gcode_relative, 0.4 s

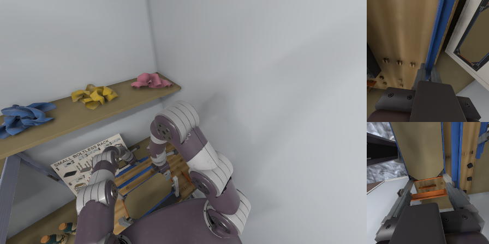R 351 -16 314, 1 -2 -100, 94 34 1, 91. L 593 165 82, 10 -24 -96, 94 34 1, 15. Base. Camera 25 -24 988, 68 -23 -69, -32 -95 0

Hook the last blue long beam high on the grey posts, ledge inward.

T1 G91 G1 X-2.9 Y-9.9 Z39.0 A1.5 B1.6 C-20.3 S91.3
T2 G91 G1 X-50.7 Y-14.9 Z94.9 A0.0 B-0.2 C-2.0 S0.1
